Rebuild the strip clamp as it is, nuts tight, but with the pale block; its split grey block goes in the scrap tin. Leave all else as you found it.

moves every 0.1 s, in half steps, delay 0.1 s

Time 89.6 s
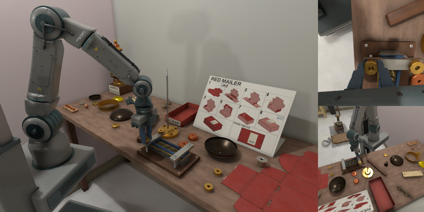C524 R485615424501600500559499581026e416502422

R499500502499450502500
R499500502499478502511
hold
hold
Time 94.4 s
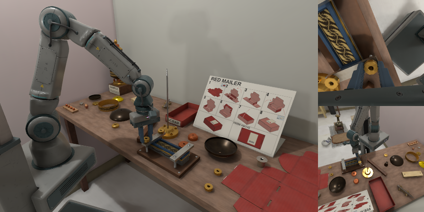C524 R485615424500600500418500443026e416502434

R502500501502390501500
R502500501501390502500
R502500501501390502500
R502500501501390502500
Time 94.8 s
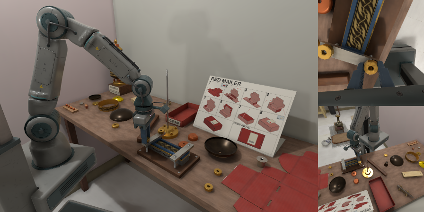C524 R485615424500600499480500402026e416502431

R502500501502388501500
R501500502501388502500
R501500502501390502500
R501498502501390502500
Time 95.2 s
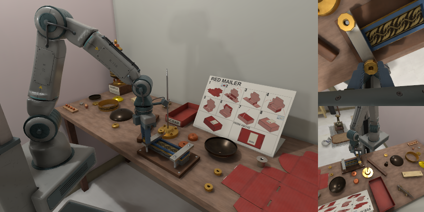C524 R485615424501600499554499416026e416502428

R501498502501390502500
R501498502501388502500
R501496502501388502500
R501496502501390502500
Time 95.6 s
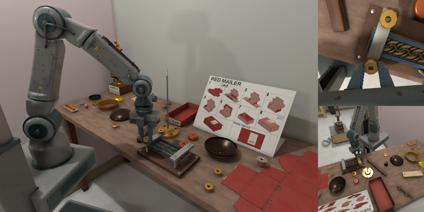C524 R485615424501600499595499468026e415502426

R499494502501390502500
R499494502501390504500
R499494504501388504500
R499492504501388502500
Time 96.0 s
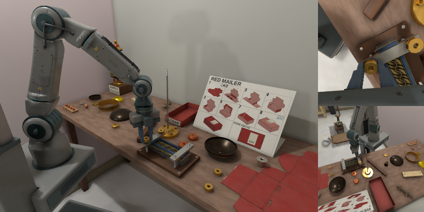C524 R485615424501600500586499551026e415501424

R499494502501412502500
R500498500500454500500
hold
hold
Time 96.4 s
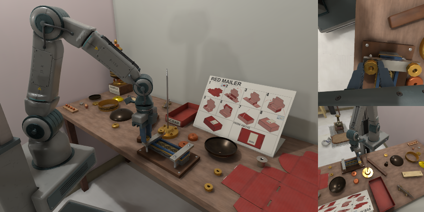C524 R485614425500600500551500586026e415501422

hold
R498488499500522500500
R498478501500546500500
R494474507500576500500
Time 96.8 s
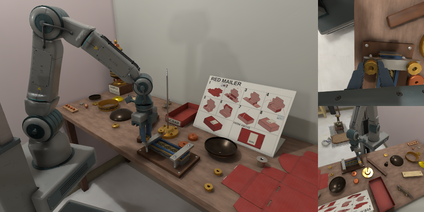C524 R485613425500600500559500581026e415501423

R488478511500598500500
R483486516498610499500
R481490517498612499500
R482496520499614502500
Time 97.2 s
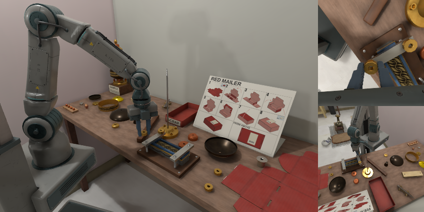C524 R482609427501600500596500527026e410500424

R482498520500614500500
R480500519500614500500
R479502521498612499500
R480504519500612500500
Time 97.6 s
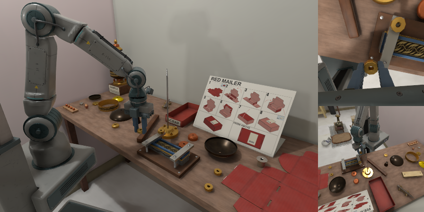C524 R478608431500600500587500450026e407499426

R479506521500612500500
R480508519500614500500
R482510518500614500500
R485514517500614500500
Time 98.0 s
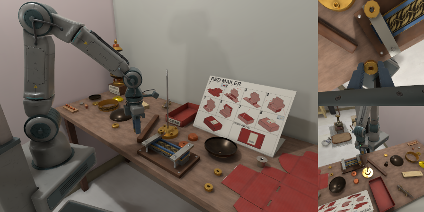C524 R474610435500600500527500404026e404498427

R485516515500614500500
R486522513499614502500
R488524511498612499500e508502502
R491524508498612499500
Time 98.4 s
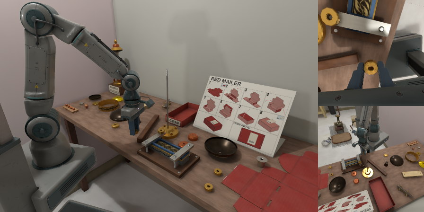C524 R471614438500600500450500413026e404499429

R495526505498610499500
R497530503500596500500
R499536502500574500500
R498550499501544498500
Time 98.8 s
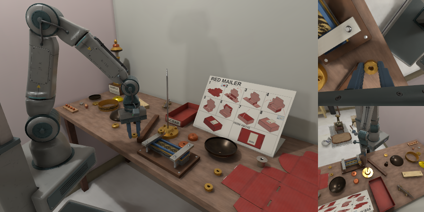C524 R470620439500600500406500466026e407499430

R500564500
R500558500
R500538500
R498518499
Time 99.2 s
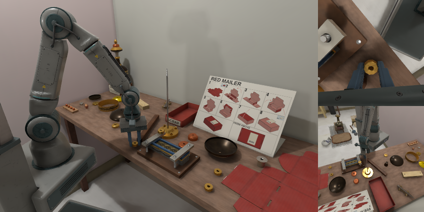C524 R470631439500600500402500479026e416502434

R500508500500500500513
hold
hold
hold
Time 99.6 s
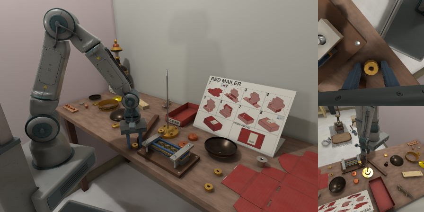C524 R470633439500600500402500479039e418503435

hold
hold
R500476500
R500450500
R504418501
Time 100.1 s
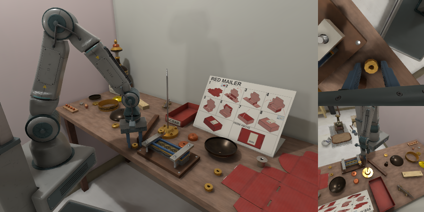C524 R470630439500600500402500479039e417503434

R514402502500500500503
R547406503
R578428503
R606462507
